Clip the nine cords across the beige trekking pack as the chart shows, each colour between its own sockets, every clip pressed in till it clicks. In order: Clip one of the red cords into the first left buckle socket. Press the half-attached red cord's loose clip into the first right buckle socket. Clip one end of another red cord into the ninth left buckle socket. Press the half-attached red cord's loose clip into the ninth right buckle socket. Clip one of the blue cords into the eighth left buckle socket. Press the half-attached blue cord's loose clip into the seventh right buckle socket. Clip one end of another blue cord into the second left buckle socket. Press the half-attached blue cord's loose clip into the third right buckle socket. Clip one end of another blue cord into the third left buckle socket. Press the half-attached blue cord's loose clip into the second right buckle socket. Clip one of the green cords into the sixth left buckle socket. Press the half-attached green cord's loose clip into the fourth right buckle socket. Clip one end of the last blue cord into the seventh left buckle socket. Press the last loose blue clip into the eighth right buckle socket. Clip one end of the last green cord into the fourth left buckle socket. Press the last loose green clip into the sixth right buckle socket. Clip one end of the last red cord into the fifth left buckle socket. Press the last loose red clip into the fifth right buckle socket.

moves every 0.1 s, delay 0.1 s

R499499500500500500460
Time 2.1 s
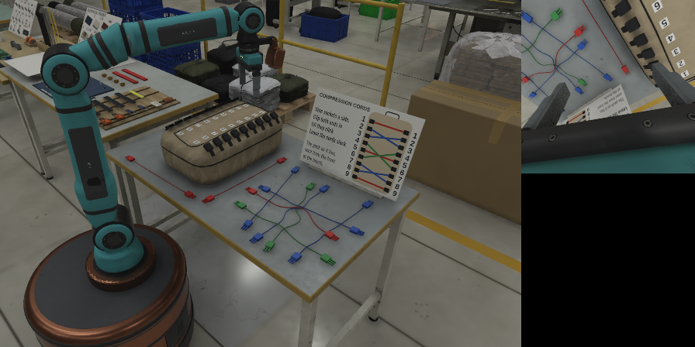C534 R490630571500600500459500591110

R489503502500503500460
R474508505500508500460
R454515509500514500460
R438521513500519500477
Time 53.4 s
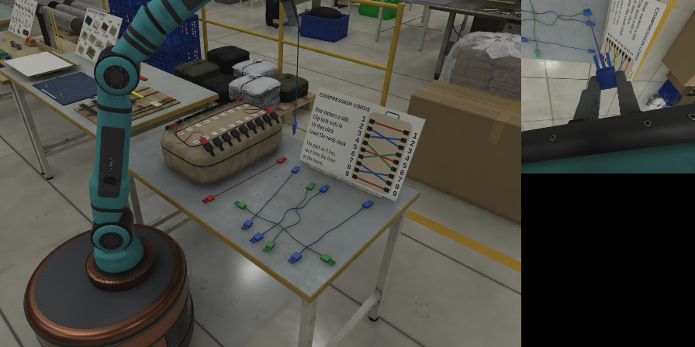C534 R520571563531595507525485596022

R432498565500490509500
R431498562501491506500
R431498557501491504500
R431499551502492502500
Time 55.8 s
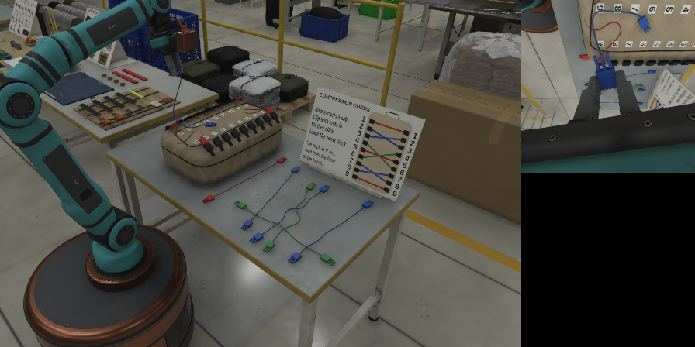C534 R428625586526595482552502585022

R504584506492517484500
R504579517493512487500
R503572526494507492500
R501566532496504495500
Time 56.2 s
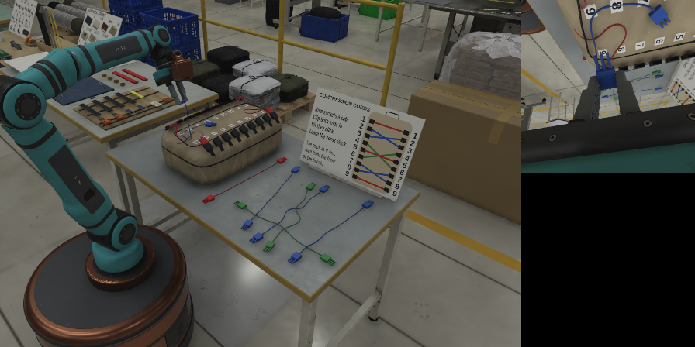C534 R430652587537587468567499574022

R498555532
R495543528499501499500
R495527519
R496514510
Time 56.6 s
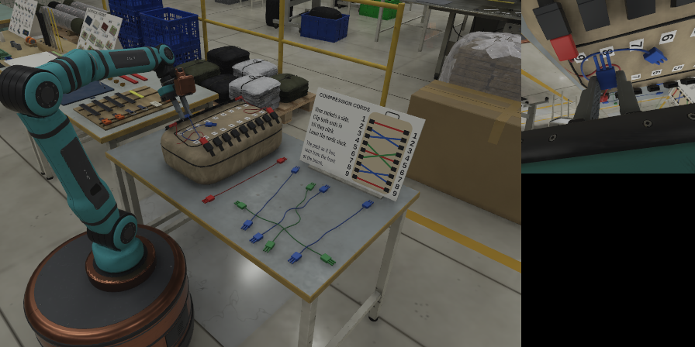C534 R429669597539585464569499572022

hold
hold
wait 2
R496502502500499501500
R493504504
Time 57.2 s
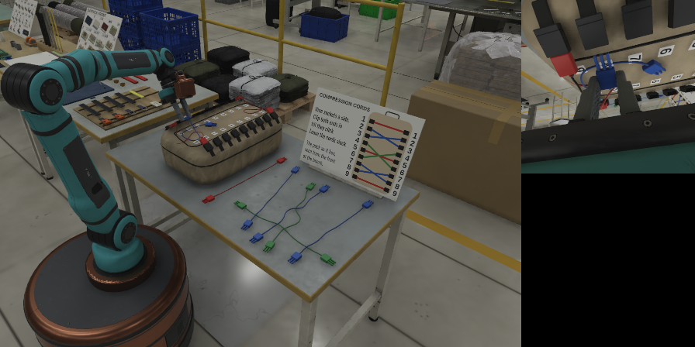C534 R429671598538585464569499572022

R491506506500499501500
R491506507
R491506507
R492506507
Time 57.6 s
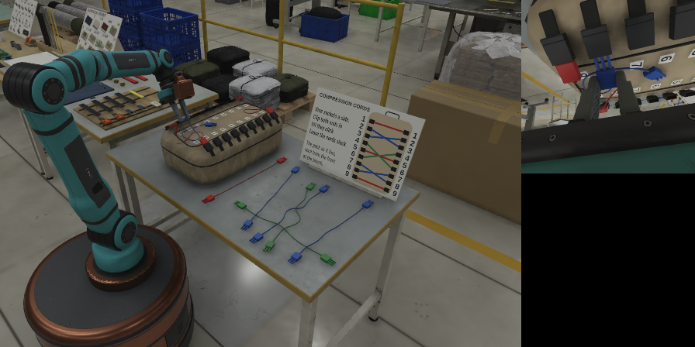C534 R427673600538585464569500573022

R491506508
R492505507
R493504506
R495503504501500501500
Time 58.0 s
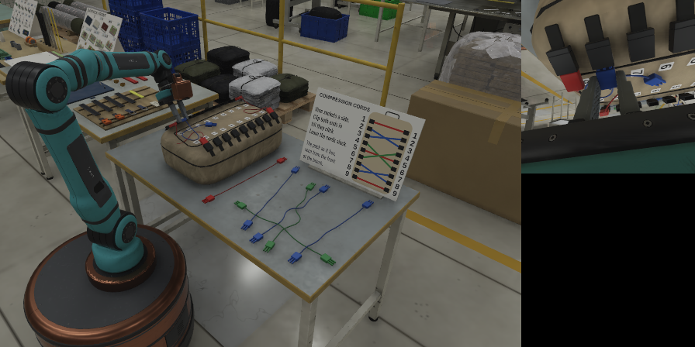C534 R425675602538585464569500573022

hold
hold
R496501502501500501512
hold
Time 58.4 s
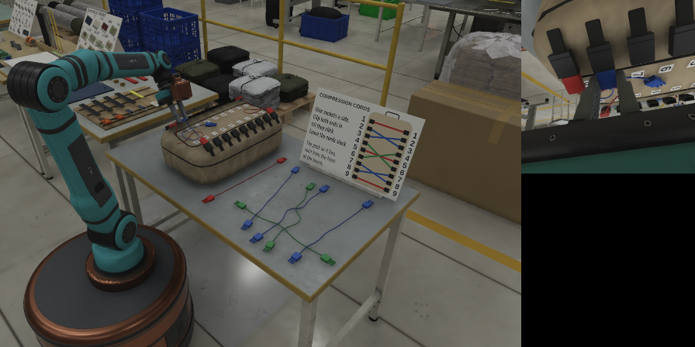C534 R424675602539585464569500573022

hold
hold
R500496500
R498482503500498501500
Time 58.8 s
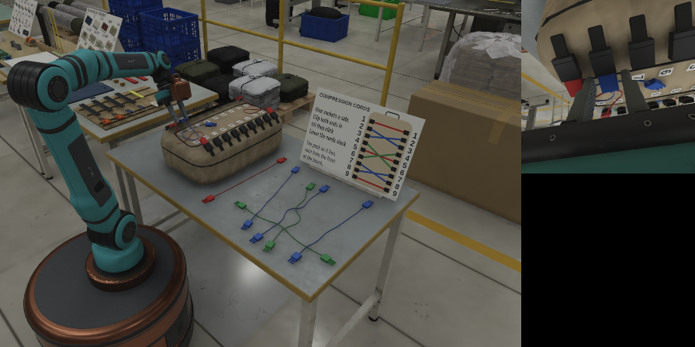C534 R423675603538585464569500573034

R498466506500496503500
R505459506502487512500
R516461504505476522500
R527472502509467529500
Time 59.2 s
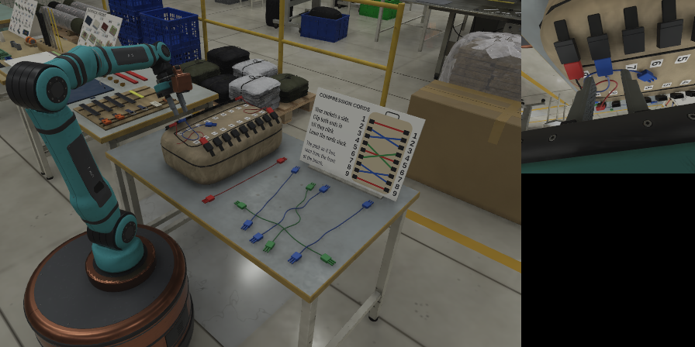C534 R424667605535588468563504577034

R534484500513463531500
R540498498515462528500
R545509497516464524500
R546518495514472518500
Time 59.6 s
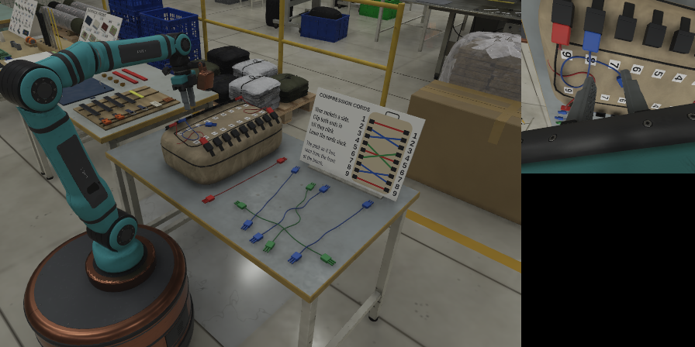C534 R436663605509599490522507597034

R543523494510481511500
R532520495
hold
hold
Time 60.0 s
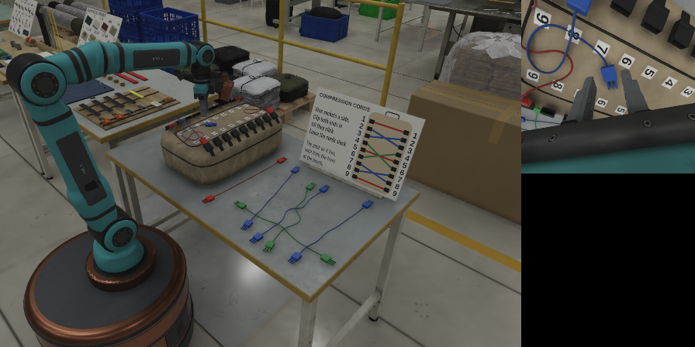C534 R447669604500600500506500600034

hold
hold
hold
R500509499
R500519498
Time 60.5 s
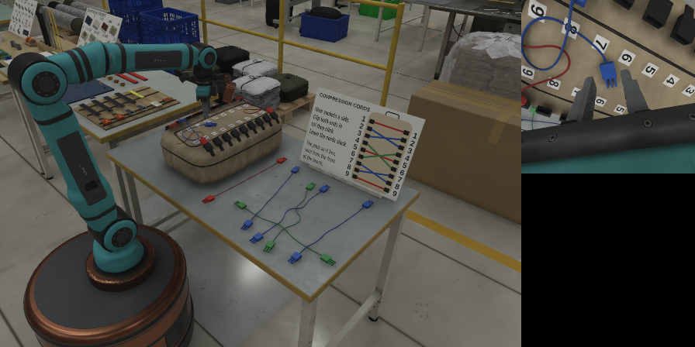C534 R448670604500600500505500600034

R500527498
R500528499
R499521499
hold
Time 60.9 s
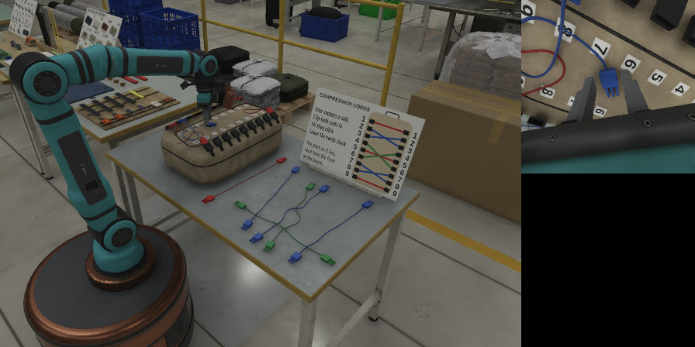C534 R448678604500600500506500600034

hold
R499501499
hold
hold
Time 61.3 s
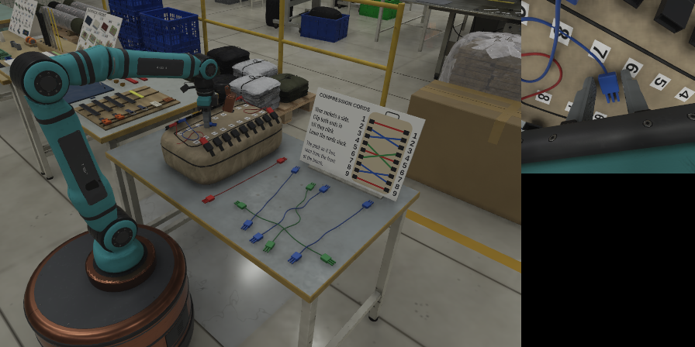C534 R448680604500600500506500600034

R499499499500501500466
hold
hold
R500499500500500500500
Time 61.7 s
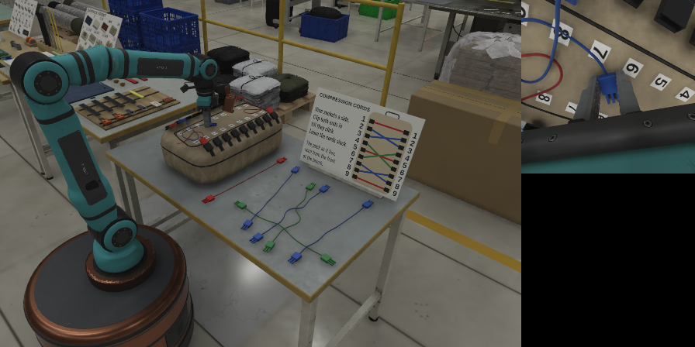C534 R448680603500600500506500600022

R500496499501500501500
R502485495503505504500
R504473490506511507500
R507469482509520513500
R510473476511527519500
